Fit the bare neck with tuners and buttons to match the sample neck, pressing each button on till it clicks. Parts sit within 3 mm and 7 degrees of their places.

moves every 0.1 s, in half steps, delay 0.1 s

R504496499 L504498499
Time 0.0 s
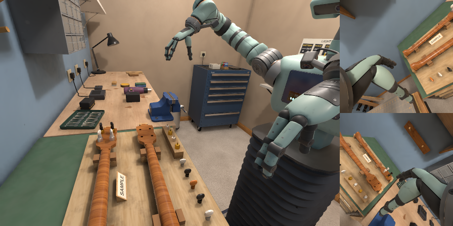C525 R512516417500600500409500458080t513490603i518589604m503590605e571480491 L544535296500600500591500542081t513510603i518411604m503410605e614540280

B500496499
R502498501 L502496501 B501487495
B501475490
B501463486
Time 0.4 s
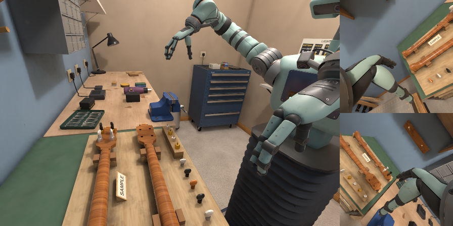C525 R511515420500600501409500459080t513490603i518589604m503590605e571480494 L542535298499600500591500541081t513510603i518411604m503410605e612540282

L495494517 B501452482
R498500516 B501444479
B501439477
B502438476
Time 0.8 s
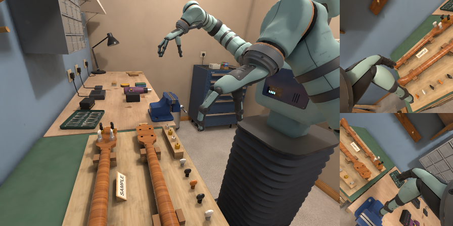C525 R502516450500600500407500464080t513490603i518589604m503590605e567481516 L526535327500600500593500536081t513510603i518411604m503410605e597540303

B502439476
B501442478
B501447480
B501456483
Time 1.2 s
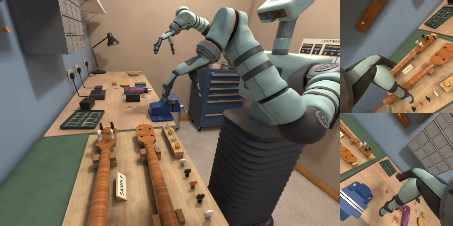C525 R495516485500600500404500471080t513490603i518589604m503590605e565480546 L510535360500600500596500529081t513510603i518411604m503410605e580540331

B501466487
B501478491
B501490496
hold
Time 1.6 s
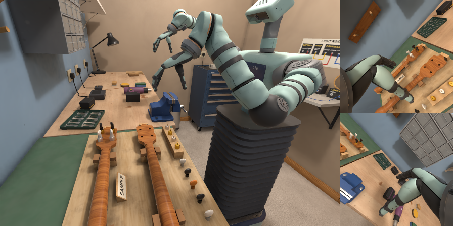C525 R493516503500600499403500474080t513490603i518589604m503590605e564480563 L503535378500600499597500526081t513510603i518411604m503410605e570541348

hold
hold
hold
hold
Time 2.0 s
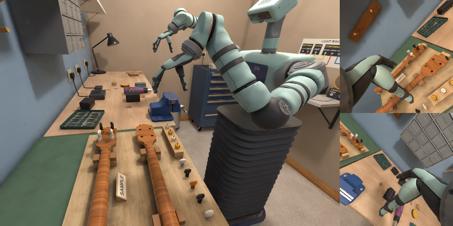C525 R493516500500600500403500474080t513490603i518589604m503590605e564480564 L503535375500600500597500526081t513510603i518411604m503410605e570540348

hold
hold
hold
hold
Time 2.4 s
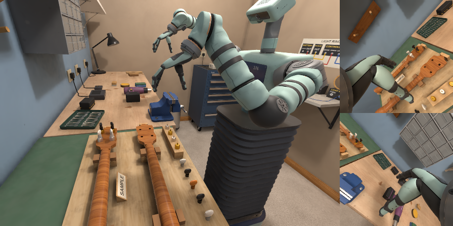C525 R493516502500600500403500474080t513490603i518589604m503590605e564480564 L503535377500600500597500526081t513510603i518411604m503410605e570540349

hold
Li501500500
Li502500500m501500500
Lm502500500
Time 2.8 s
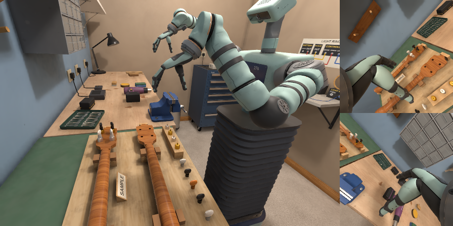C525 R493516501500600500403500474080t513490603i518589604m503590605e564480564 L503535376500600500597500526081t513510603i518411604m503410605e570540348

hold
hold
hold
hold
L508514501t500498501i500505501m500502500e509508493
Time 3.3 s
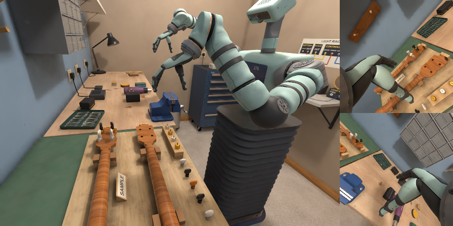C525 R493516501500600500403500474080t513490603i518589604m503590605e564480564 L503535376500600500597500526081t513510603i520411604m505410605e570540348

L512534501t500493501i500510501m500508500e520516484
L516556500t500488501i500514501m500512500
L520576500t500489501i500512500m500512500
L524590501t500491500i500511500m500512500
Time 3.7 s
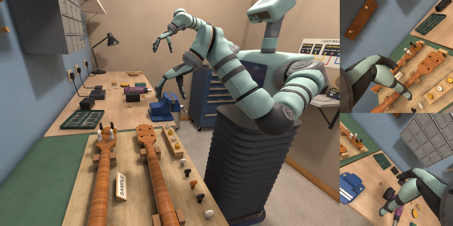C525 R493516501500600500403500474080t513490603i518589604m503590605e564480564 L505545376500600500597500526068t513503605i520424606m505420605e574544346

L526594501t500495499i500511500m500512500e540578504
L524592503t500496498i500511500m500512500e541574509
L522584502500498500500t500492499i500505500m500512500e541562509
L520570502t500489500i500505500m500505500e536548506
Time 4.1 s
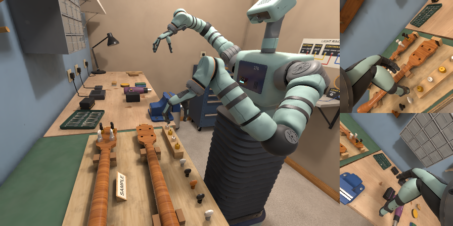C525 R493516501500600500403500474080t513490603i518589604m503590605e564480564 L510566377500600500597500526045t513494605i520437606m505435605e582561346

L516554502t500488500m500504500e530536505
L510536499t501489499i500508498m500506498
L506518499t499500500i500501500m500502500
L506508501t499500500i501500500
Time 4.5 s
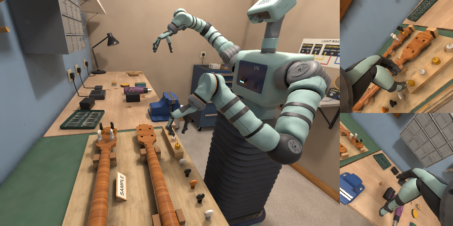C525 R493516501500600500403500474080t513490603i518589604m503590605e564480564 L513577377500600500596500526025t513481604i520443605m505443604e590569347

L504500500t501483496i499507499m500507498
Lt500498500i500499500m500499500
hold
hold
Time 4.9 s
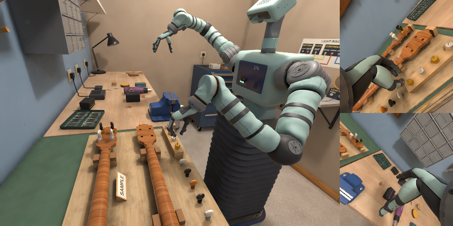C525 R493516501500600500403500474080t513490603i518589604m503590605e564480564 L513578377500600500596500527018t513475603i520444605m505444604e590570347

hold
hold
L504494500
hold
hold
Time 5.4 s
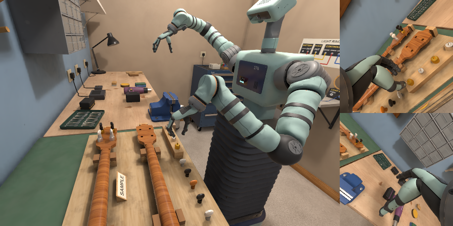C525 R493516501500600500403500474080t513490603i518589604m503590605e564480564 L513578377500600500596500527026t512480604i520441605m505441605e590570347

hold
L502510498
L502524496
L504536498
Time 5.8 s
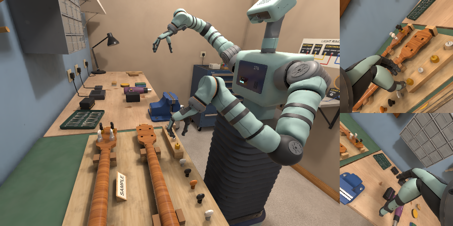C525 R493516501500600500403500474080t513490603i518589604m503590605e564480564 L513579377500600500596500527026t512480604i520441605m505441605e591570347

L504542498
L502540498
L502532500
L502522500
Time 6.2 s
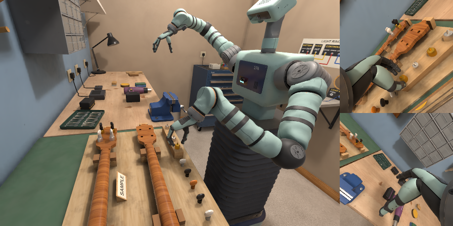C525 R493516501500600500403500474080t513490603i518589604m503590605e564480564 L513589377500600500596500527026t512480604i520441605m505441605e595574348

L502512500
hold
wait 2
Lt500496500i500504500m500504500
hold
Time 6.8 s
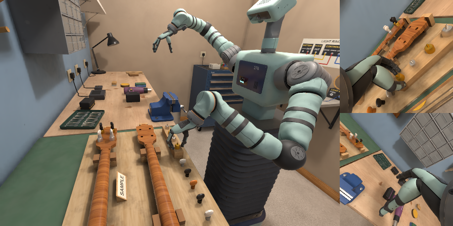C525 R493516501500600500403500474080t513490603i518589604m503590605e564480564 L513591377500600500596500527026t512480604i520441605m505441605e596575348

Lt500496500i500505500m500505500
Lt500496500i500505500m500505500
Li500505500m500505500
Lt500499500i500505500m500505500
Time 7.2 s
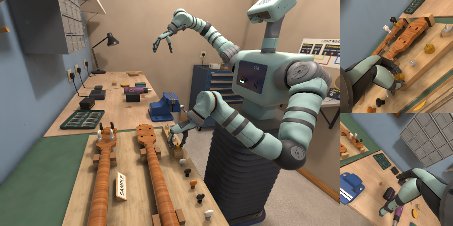C525 R493516501500600500403500474080t513490603i518589604m503590605e564480564 L513591377500600500596500527017t513476604i520447605m505446605e596575348

Lt500498499i500501499m500501499
Lt501493498i499501499m500501499
Lt501488497i499503499m500503498
Li499504499
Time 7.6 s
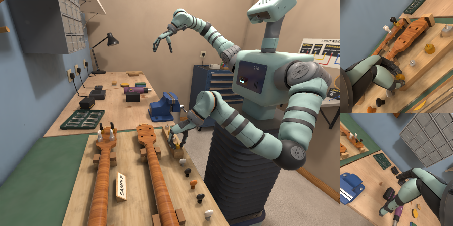C525 R493516501500600500403500474080t513490603i518589604m503590605e564480564 L513591377500600500596500527015t513475604i520448605m505448605e596575348

L502488500i499506498m500505498
L502470500
L502452498
L500440500
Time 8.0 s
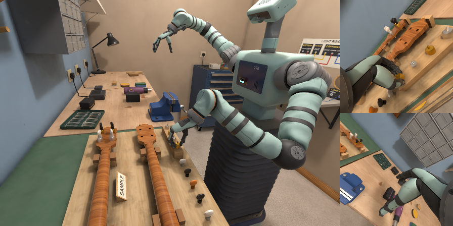C525 R493516501500600500403500474080t513490603i518589604m503590605e564480564 L513587377500600500596500527013t513474604i520448605m506448605e594573348

L491440507
L476448518
L457464529
L435482543
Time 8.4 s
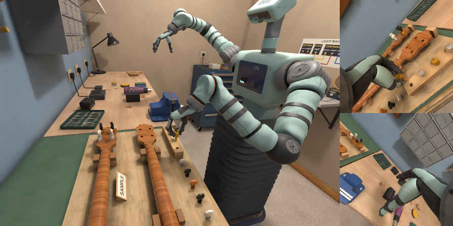C525 R493516501500600500403500474080t513490603i518589604m503590605e564480564 L510577378500600500596500527013t513474604i520449605m506448605e587569349

L422494552
L415498557
L415500557
L418500553
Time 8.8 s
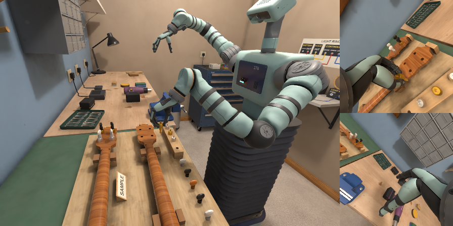C525 R493516501500600500403500474080t513490603i518589604m503590605e564480564 L491575391501600500596499527013t513474604i520449605m506448605e570561363

L429500547
L442502538
L459504526
L478506514
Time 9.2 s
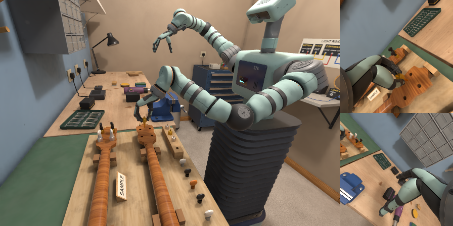C525 R493516502500600500403500474080t513490603i518589604m503590605e564480564 L477576400501600500596499527013t513474604i520449605m506448605e562555372

L491506505
hold
L502498500
hold
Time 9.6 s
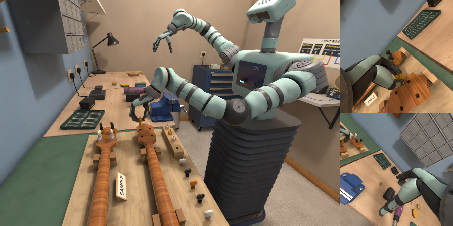C525 R493516501500600500403500474080t513490603i518589604m503590605e564480564 L473578402500600500596500526013t513474604i520449605m506448605e560553375

hold
hold
L504508496
L505518492
L505522494
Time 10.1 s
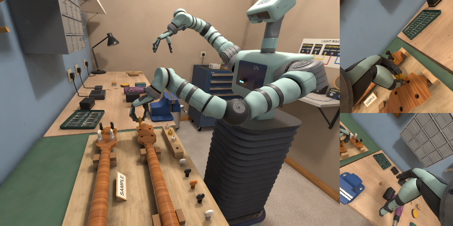C525 R493516502500600500403500474080t513490603i518589604m503590605e564480564 L473579402500600500596500526013t513474604i520449605m506448605e561554375

L502524496
L502524498
L502522500
L504516500
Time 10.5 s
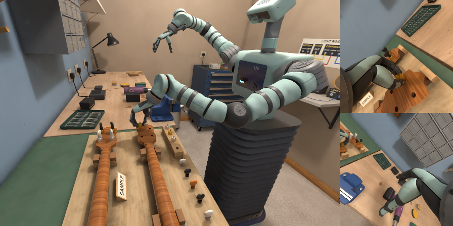C525 R493516501500600500403500474080t513490603i518589604m503590605e564480564 L474585401500600500596500526013t513474604i520449605m506448605e562556375

L504510498
hold
Lt501490497i500504499m499505498
hold
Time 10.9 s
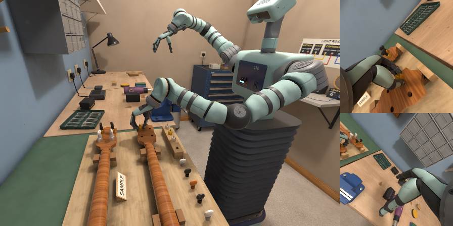C525 R493516501500600500403500474080t513490603i518589604m503590605e564480564 L474587402500600500596500526013t513474604i520449605m506448605e562557375

hold
Lt500495499i499502499m500503499
Lt500501500i499500500m501500500
Lt500501500i500499500m501499500
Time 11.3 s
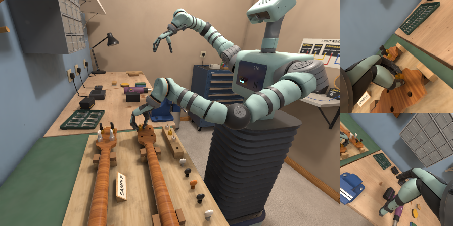C525 R493516501500600500403500474080t513490603i518589604m503590605e564480564 L474587402500600500596500526014t513474604i520448605m505448605e562557375

Lt500502500i500498500m500498500
Lt500502500i500498500m500498500
Lt500502500i500497500m500497500
Lt500505500i500495500m500495500
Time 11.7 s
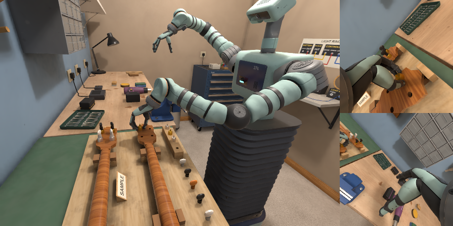C525 R493516501500600500403500474080t513490603i518589604m503590605e564480564 L474588402500600500596500526018t512477604i520446605m506446605e562557375

Lt500505500
Lt500503500
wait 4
L502496498
L502486498
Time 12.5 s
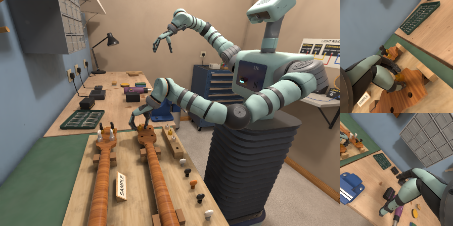C525 R493516501500600500403500474080t513490603i518589604m503590605e564480564 L474588402500600500596500526027t512481604i520441605m506441605e562557375

L502470498
L508456499
L515450496
L529454489
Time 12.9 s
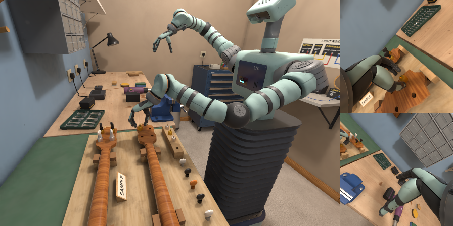C525 R493516501500600500403500474080t513490603i518589604m503590605e564480564 L474582401500600500596500526027t512481604i520441605m506441605e562556375

L548466483
L567482477
L584492471e543538452
L594500468e550540449
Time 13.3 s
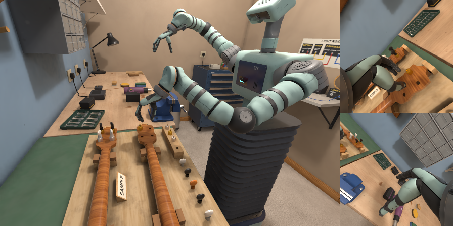C525 R493516501500600500403500474080t513490603i518589604m503590605e564480564 L483575398499600500596501526027t512481604i520441605m506441605e566560369

L594504468
L584506471
L567506477
L550506483
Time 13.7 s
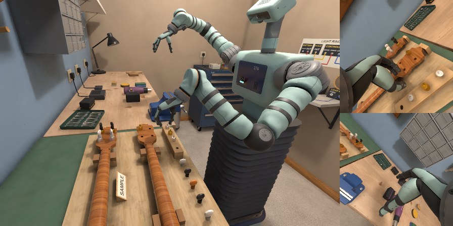C525 R493516501500600500403500474080t513490603i518589604m503590605e564480564 L502576392498600500596501526027t512481604i520441605m506441605e578568358

L534504488
L517500494
L508498497
hold
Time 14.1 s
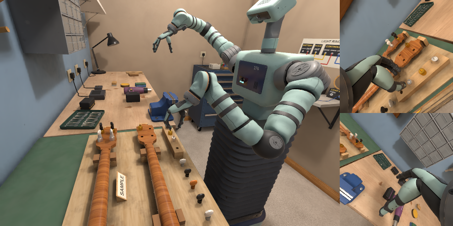C525 R493516501500600500403500474080t513490603i518589604m503590605e564480564 L510577389499600500596501526027t512481604i520441605m506441605e583571355

hold
hold
hold
L502512498
L502526498
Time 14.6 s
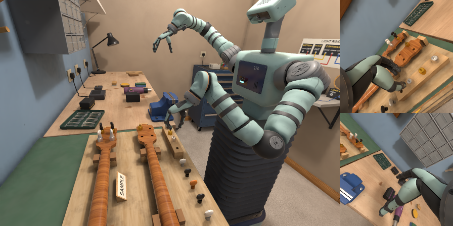C525 R493516501500600500403500474080t513490603i518589604m503590605e564480564 L510577389500600500596500527027t512481604i520441605m506441605e583571355

L502538498
L502544498
L502540498
L502530498
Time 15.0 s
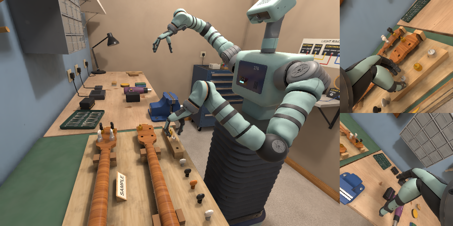C525 R493516501500600500403500474080t513490603i518589604m503590605e564480564 L510587389500600500596500527027t512481604i520441605m506441605e587574355

L502522500
L502512500
L502504500
hold
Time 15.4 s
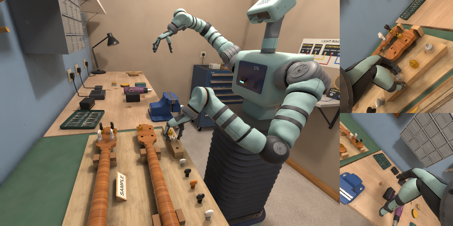C525 R493516501500600500403500474080t513490603i518589604m503590605e564480564 L510591389500600500596500527027t512481604i520441605m506441605e589576355

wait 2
Lt500495500i500504500m500505500
hold
Lt500495500i500504500m500505500
Lt500496500i500505500m500505500
